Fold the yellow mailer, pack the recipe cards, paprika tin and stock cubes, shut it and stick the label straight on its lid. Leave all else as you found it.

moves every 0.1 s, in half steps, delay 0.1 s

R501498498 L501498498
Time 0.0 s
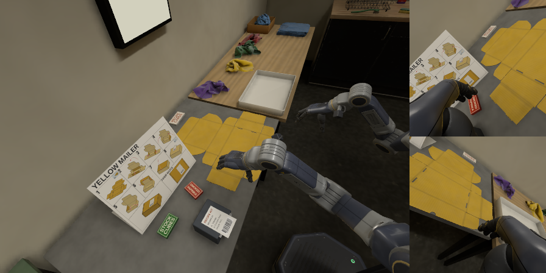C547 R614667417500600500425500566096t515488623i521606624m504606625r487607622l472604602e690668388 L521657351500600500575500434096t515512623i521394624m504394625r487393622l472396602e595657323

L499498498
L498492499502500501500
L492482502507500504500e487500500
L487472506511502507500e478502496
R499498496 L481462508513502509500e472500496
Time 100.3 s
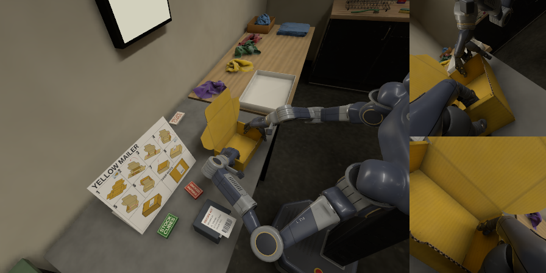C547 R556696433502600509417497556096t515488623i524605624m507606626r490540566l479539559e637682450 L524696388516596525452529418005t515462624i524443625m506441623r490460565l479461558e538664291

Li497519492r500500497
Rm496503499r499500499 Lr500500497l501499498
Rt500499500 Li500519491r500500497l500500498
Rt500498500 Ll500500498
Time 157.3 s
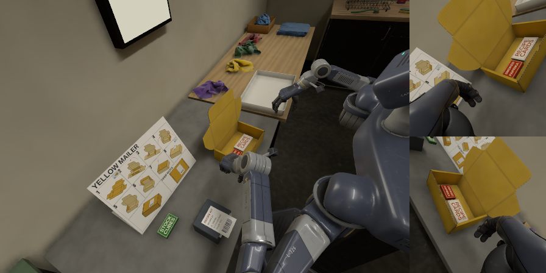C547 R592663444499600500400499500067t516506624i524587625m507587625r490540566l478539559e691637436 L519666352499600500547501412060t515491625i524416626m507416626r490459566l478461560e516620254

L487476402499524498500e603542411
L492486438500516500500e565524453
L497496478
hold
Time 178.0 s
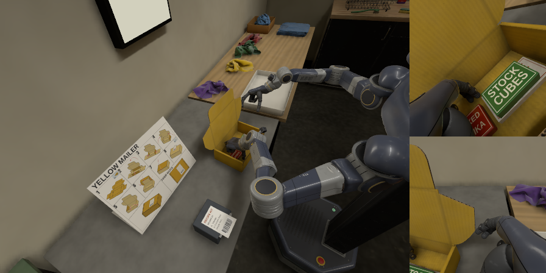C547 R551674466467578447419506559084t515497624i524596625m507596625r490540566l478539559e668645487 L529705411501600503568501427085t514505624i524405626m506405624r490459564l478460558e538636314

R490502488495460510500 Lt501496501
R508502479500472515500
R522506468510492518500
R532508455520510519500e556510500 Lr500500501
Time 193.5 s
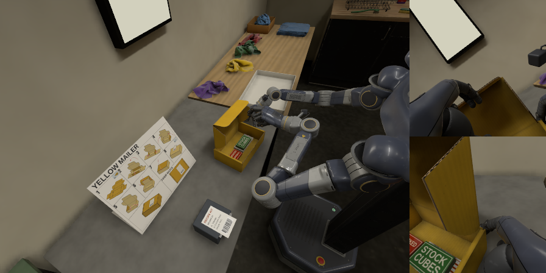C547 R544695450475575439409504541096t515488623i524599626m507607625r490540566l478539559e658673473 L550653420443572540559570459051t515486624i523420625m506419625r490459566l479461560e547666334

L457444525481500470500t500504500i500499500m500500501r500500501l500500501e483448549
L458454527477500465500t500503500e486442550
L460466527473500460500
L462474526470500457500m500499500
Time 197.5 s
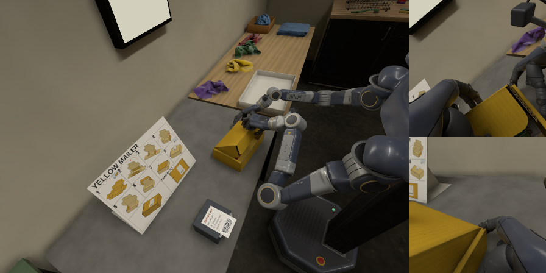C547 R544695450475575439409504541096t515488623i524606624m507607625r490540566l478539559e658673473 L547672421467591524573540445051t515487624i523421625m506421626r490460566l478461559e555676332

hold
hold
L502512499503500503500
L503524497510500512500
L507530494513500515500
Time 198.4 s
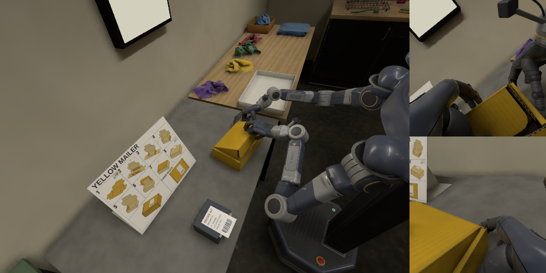C547 R545695450475575439409504541096t515488623i524605624m507607625r490540566l478539559e658673473 L549678420458585531568553449051t515486624i523420625m506420625r490460567l478461559e562683324

Li501501500r500500499
hold
Ri500497501 Lr500500499
Lt501498499i500500501
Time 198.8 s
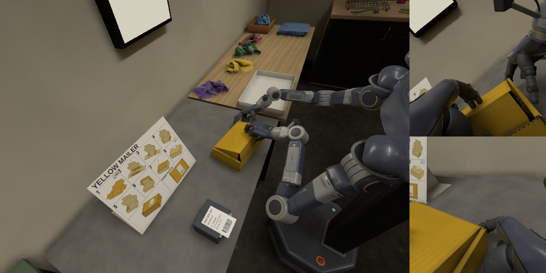C547 R544695451475575439409504541096t515488623i524607624m507607625r490540566l478539559e658673473 L549681419461587530570549448050t515486625i524420625m506420625r490460567l478461559e562684323

Ri500497501 L506502498497500497500t501508500i500490501m500491500
L514500492493500492500t500518499i500481499m501481499
L521502487493500492500t500519500i500480498m501480499e496496507
L523506485496500493500t499511500i499489499m500487499e500498500
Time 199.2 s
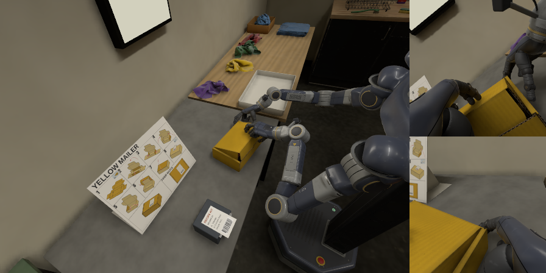C547 R544696450475575439409504541096t515488623i524605624m507607625r490540566l478539559e658673473 L551681418464589527571545446076t516497624i524406626m507407625r490460567l478461559e562684325

L523512485t500502500i500499500m500498500
L523518485i500505501
Ri500501499 L519522486t500499500i500507501m500506501
Ri500502499 L515522487i500506501m499505501
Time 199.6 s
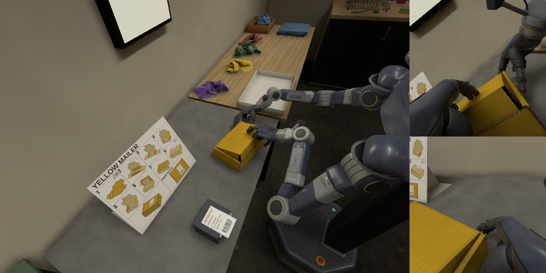C547 R545696450475575439409504541096t515488623i524604625m507607625r490540566l478539559e659673473 L556684415466590526572543446088t515503624i524400625m507399625r490460567l478461559e564685323

L515524487m499505501
L516524489i499505501m499505500
L512520490m500504500
L508518493m500504500
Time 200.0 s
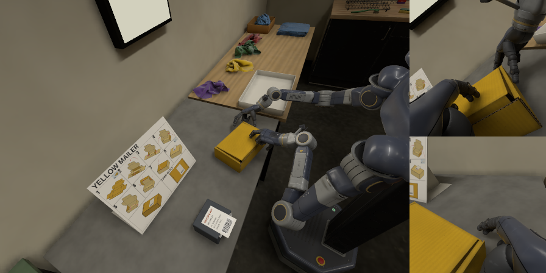C547 R545696450475575439409504541096t515488623i524606624m507607625r490540566l478539559e659673473 L559689413466590526572543446085t515503624i524404625m506403625r490460567l478461559e567687319

L507516496
L505514496i500502500
L503510497
L503506497i501501500
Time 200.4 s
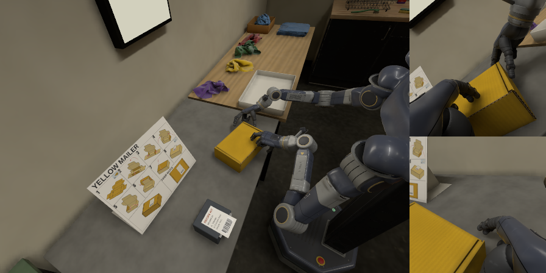C547 R545696450475575439409504541096t515488623i524606624m507607625r490540566l478539559e659673473 L560692412466590526572543446084t515503624i523405626m506404625r490460567l478461559e569688316

L501504498i501501500m501503500
Li501501500
Li500501500
hold
Lm500504501
Li500501500
hold
Li500500501
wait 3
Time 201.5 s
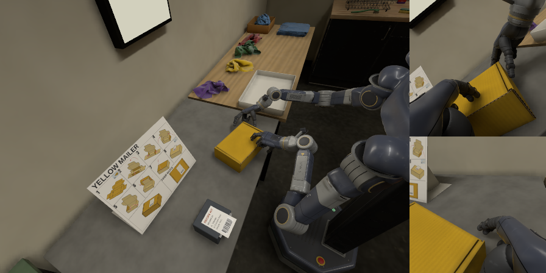C547 R545696450475575439409504541096t515488623i524606624m507607625r490540566l478539559e658673473 L560692412465590526572544446085t515503624i524404626m506403625r490460567l478461559e569688316

Lm500505501
Li500500499
hold
Lm500505500
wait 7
Lm500506500
hold
hold
hold
hold
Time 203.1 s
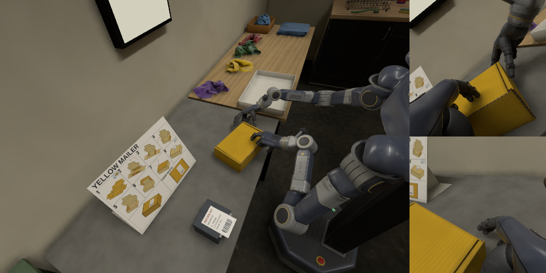C547 R545696450475575439409504541096t515488623i524606624m507607625r490540566l478539559e658673473 L560692412465590526572544446085t515503624i524404625m506403625r490460567l478461559e569688316

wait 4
R523492506500510500500 L499484496497502497500
R545482511500518500500e549508502 L496464493496504495500m501506501
R555464515500518500500e552500507 L484450482494514487500m500501500
R553450517500512500500 L472448471490522480500m500496500
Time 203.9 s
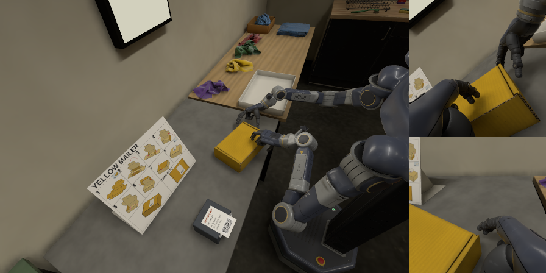C547 R551693452470575441413504549096t515488623i524606624m507607625r490540566l478539559e664674473 L559688411469592525572540443082t515503624i524404625m507409626r490460567l478461559e568687317

R552436520502504499500 L461448462488528474500m500495500
R554430519506498498500 L460450458488532472500m500496500
R566438511515488495500 L461450455488532472500
R582450502525478494500e547460524 L462452451488532474500
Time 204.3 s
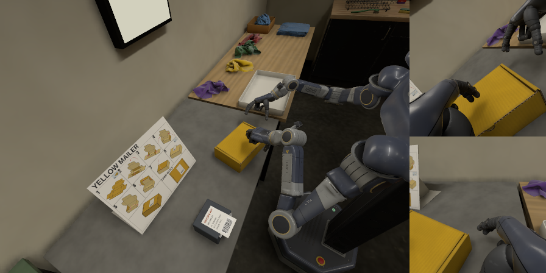C547 R562680457469577445414502551096t515488623i524606624m507607625r490540566l478539559e673671475 L551677403492598521563521426084t515503624i524404625m507404626r490460567l478461559e561679310

R593460495533474492500e553456522 L462458436488526483500
R598466492537470491500e553458515 L462468422489520493500
R598466492537468491500e553458511 L463476411490518501500
R598466492537468491500 L462478407490516503500
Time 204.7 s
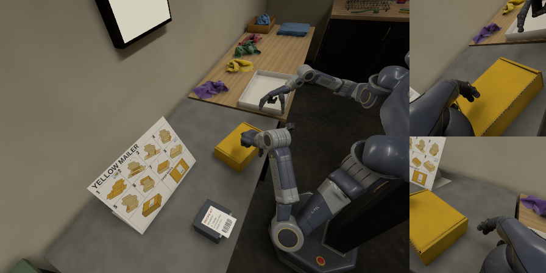C547 R583672457483591461406496534096t515488623i524606624m507607625r490540566l478539559e685663479 L543669387504599512550508414084t515503624i524404625m506404625r490460567l478461559e557671300

R600468491538470488500 L459480406489514503500
R600468491538470488500 L459482406489514505500
R600470491536468489500e560460492 L459480406489514505500
R595472490534470490500e561464486 L463480411489514505500
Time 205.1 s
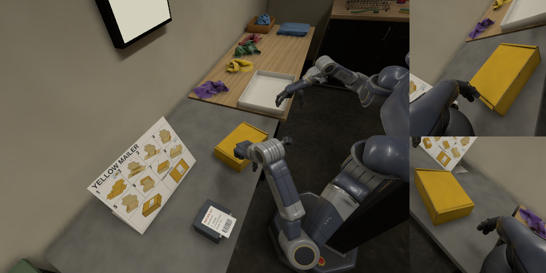C547 R605665456495599487401497511096t515488623i524606624m507607625r490540566l478539559e697654479 L533665366502600505540504408084t515503624i524404625m506404625r490460567l478461559e562668289

R563482494523480493500e536478489 L476486442
R524492497 L492496480496504501500
hold
hold
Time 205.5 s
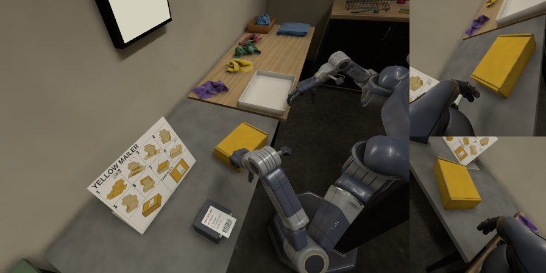C547 R616662455500600500400500500096t515488623i524606624m507607625r490540566l478539559e706650477 L529662356500600500535500406084t515503624i524404625m506404625r490460567l478461559e564665284

hold
hold
L504498499
R502498501 L504498499
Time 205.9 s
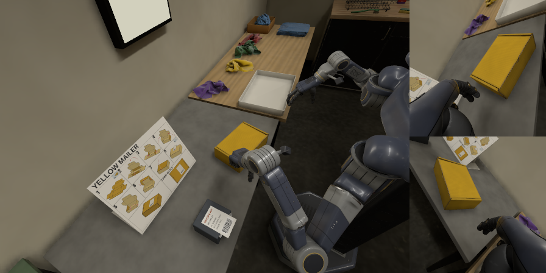C547 R616662456500600500400500499096t515488623i524606624m507607625r490540566l478539559e706650477 L529662356500600500535500406084t515503624i524404625m506404625r490460567l478461559e563664284

hold
hold
L502500499
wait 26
B498501501
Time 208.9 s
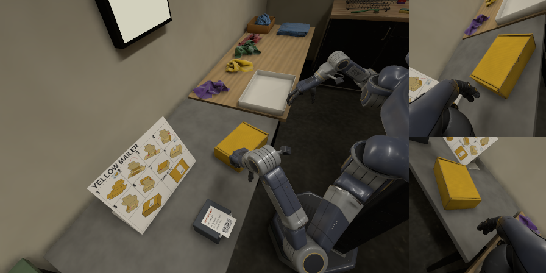C547 R616662456500600500400500499096t515488623i524606624m507607625r490540566l478539559e706650477 L529662356500600500535500406084t515503624i524404625m506404625r490460567l478461559e563665284

B492503503
B483508507
B472513511
R505496490 B462517515
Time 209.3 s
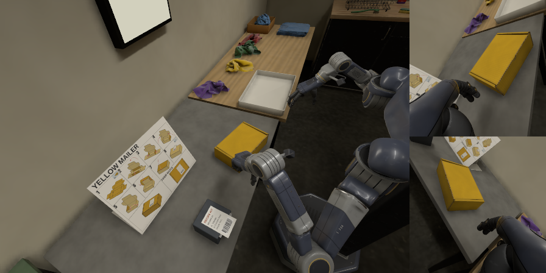C547 R617662449500600499400500497096t515488623i524606624m507607625r490540566l478539559e708650471 L533663348500600499536499407084t515503624i524404625m506404625r490460567l478461559e569665275

B455520519
B449522522
B444524523
B441525524
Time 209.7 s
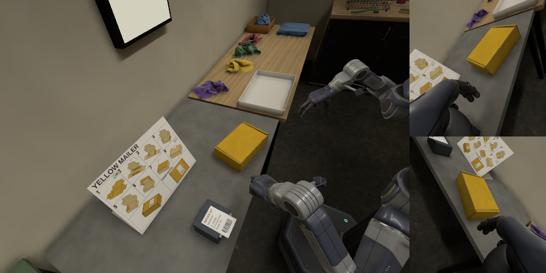C547 R624662429500600500400500492096t515488623i524606624m507607625r490540566l478539559e712650459 L545662323500600500542500409084t515503624i524404625m506404625r490460567l478461559e582665257

B440526524
B441525524
B444524523
B449522521
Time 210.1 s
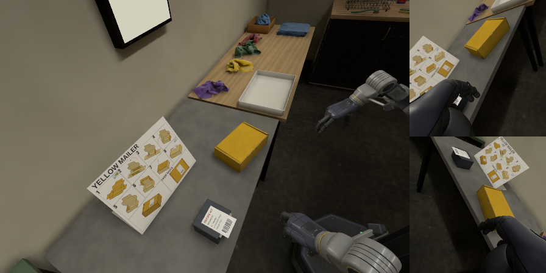C547 R635662402500600500401500485096t515488623i524606624m507607625r490540566l478539559e720650439 L564662291500600500548500412084t515503624i524404625m506404625r490460567l478461559e605665228

B456519518
B464516515
B473512511
B484508507
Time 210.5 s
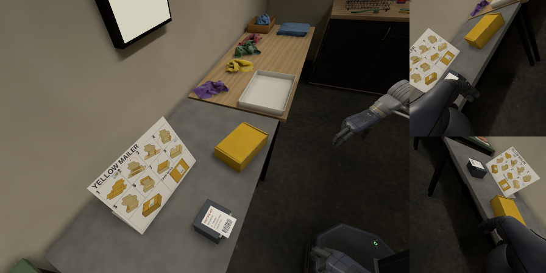C547 R643662384500600500402500480096t515488623i524606624m507607625r490540566l478539559e726650424 L578662269500600500553500415084t515503624i524404625m506404625r490460567l478461559e624665207

B494503503
hold
hold
hold
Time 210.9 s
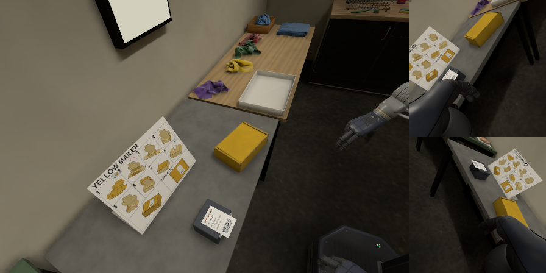C547 R644662382500600500402500479096t515488623i524606624m507607625r490540566l478539559e728650421 L580663267500600500553500415084t515503624i524404625m506404625r490460567l478461559e629665203

hold
hold
hold
hold
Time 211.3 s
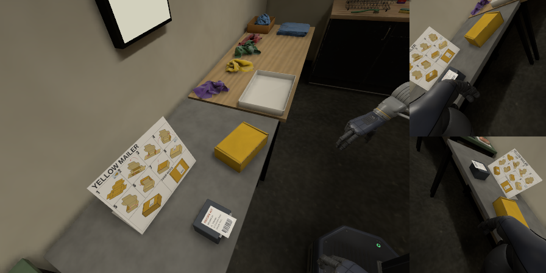C547 R644662382500600500402500479096t515488623i524606624m507607625r490540566l478539559e728650421 L580662266500600500553500415084t515503624i524404625m506404625r490460567l478461559e629665203

L497500503502498501500t500499500i500502500m500501500
L474510518512492513500t500491500i500511500m500509500
L450520534525486526500t500488500i500513500m500512500
L438526544528484531500t500488500i500513500m500512500
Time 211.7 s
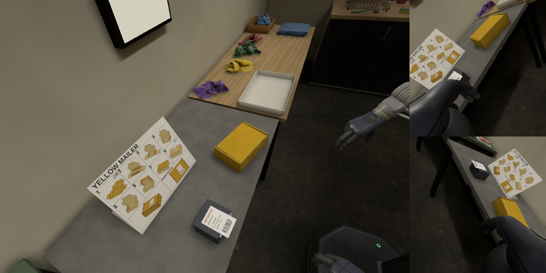C547 R644662382500600500402500479096t515488623i524606624m507607625r490540566l478539559e728650421 L576664270493600506556509418073t515498624i524411625m506409625r490460567l478461559e630667204

L434526545529482533500t500489500i500513500m500512500
L434526545531482533500t500489500i500512500m500512500e541570552
L434526545531482533500t500490500i500505500m500511500e544566558
L434528545531482533500t500492500i500504500m500505500e545562566
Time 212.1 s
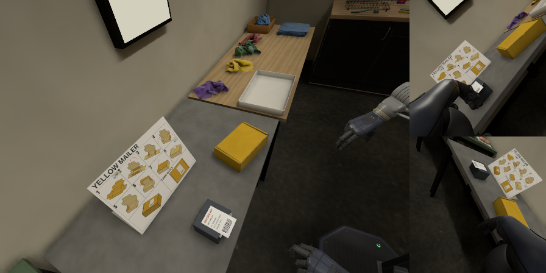C547 R644662382500600500402500479096t515488623i524606624m507607625r490540566l478539559e728650421 L560670280469592525561540431044t515484624i524427625m506424626r490460567l478461559e637682214

L435530547531482534500t500497500m500503500e544556570
L435530547529482535500t500501500i499500500
L435528547529482533500t500495499i500503500m500504499r500500499
L435530549531482533500t500498500i500501500m500500499
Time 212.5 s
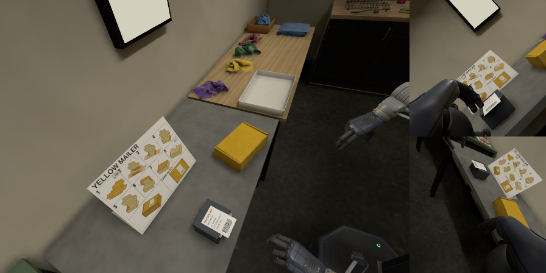C547 R644662382500600500402500479096t515488623i524606624m507607625r490540566l478539559e728650421 L545675291445574538555567451036t515480624i523428625m506429625r490460566l478461559e646694228

L437532548531482533500t500495499i500502500m500502499
L442532543525484528500t500501500i500499500m500498500e466482479
L447534533519486521500m500499501
L454540522512490513500
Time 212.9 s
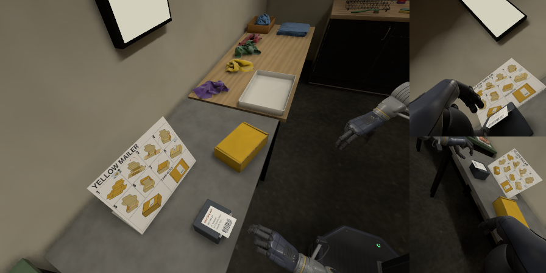C547 R644662382500600500402500479096t515488623i524606624m507607625r490540566l478539559e728650421 L530681302427552544544585472032t515476624i524430625m506430625r490460566l478461559e644695231

L462544518
L475530514
L491512505501500502500
hold
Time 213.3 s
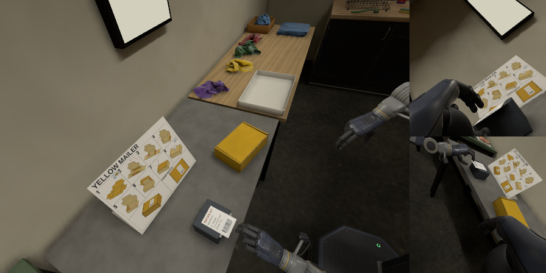C547 R644662382500600500402500479096t515488623i524606624m507607625r490540566l478539559e728650421 L523689305423547543541588476034t515477624i524429625m506429625r490460566l478461559e631685224

hold
hold
hold
L500498500
hold
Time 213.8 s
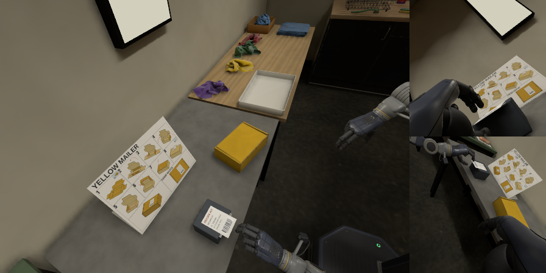C547 R644662382500600500402500479096t515488623i524606624m507607625r490540566l478539559e728650421 L523689305423547544541588477034t515477624i524429625m506429625r490460566l478461559e630685224

L499498498
hold
hold
hold
L486502508
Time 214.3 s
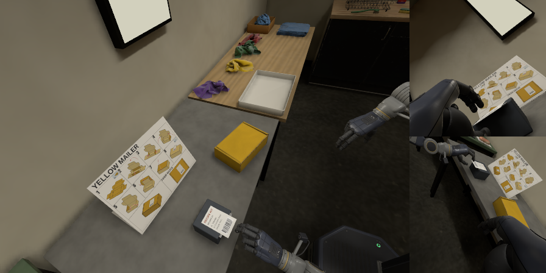C547 R644662382500600500402500479096t515488623i524606624m507607625r490540566l478539559e728650421 L523689305423547544541588477034t515477624i524429625m506429626r490460566l478461559e630685224

L472506519500498500500
L468506520
L472504517
L475500514
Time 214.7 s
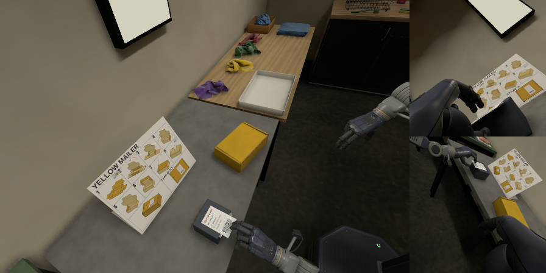C547 R644662382500600500402500479096t515488623i524606624m507607625r490540566l478539559e728650421 L518690309423547543541588477034t515477624i524429625m506429626r490460566l478461559e625683228

L480498510
L489498505
hold
hold
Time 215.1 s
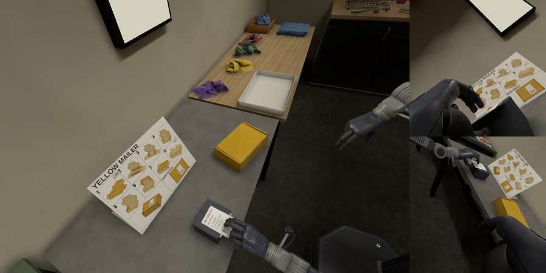C547 R644662382500600500402500479096t515488623i524606624m507607625r490540566l478539559e728650421 L513690311423547543541588477034t515477624i524429625m506429626r490460566l478461559e620680231

hold
Lm500501500
Lt500496500i500504500m500505500
Lm500505500
Li500505500m500506500
Lt500497500i500505500m500506500
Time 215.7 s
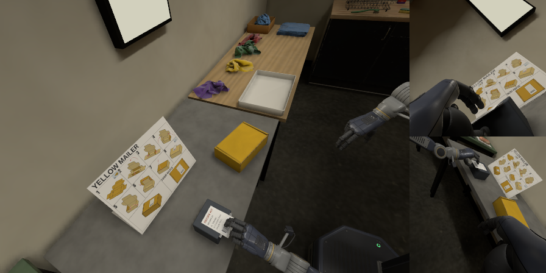C547 R644662382500600500402500479096t515488623i524606624m507607625r490540566l478539559e728650421 L513690311423547543541588477028t515475624i524432625m506433626r490460566l478461559e620680231

Lt500497500i500505500m500506500
Lt500497500i500505500m500506499
Lt500497500i500505500m500506499
Lt500496500i500505500m500505500
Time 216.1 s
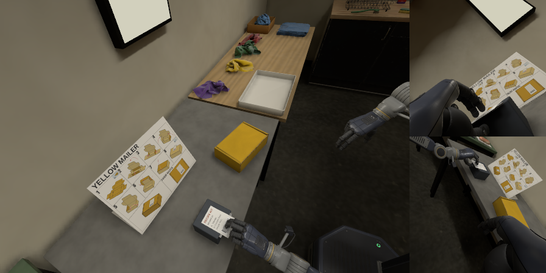C547 R644662382500600500402500479096t515488623i524606624m507607625r490540566l478539559e728650421 L513690311423547543541588477018t515471624i524438625m506440625r490460566l478461559e620681231

Li500505500m500504500
Lt500496500i500505500m500499500
Lt500496500i500505500m500499500
Lt500496500i500502500
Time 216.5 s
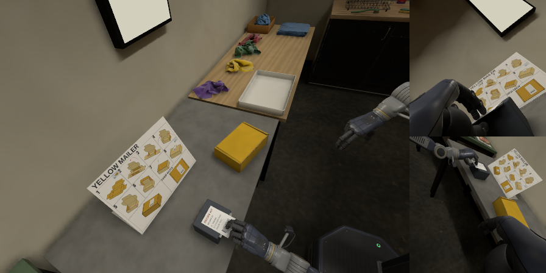C547 R644662382500600500402500479096t515488623i524606624m507607625r490540566l478539559e728650421 L513690311423547543541588477009t515467624i524443626m507444625r490460566l478461559e620680231

Lt500496500i500500499
Lt500496500
Lt500496501
Lt499496500
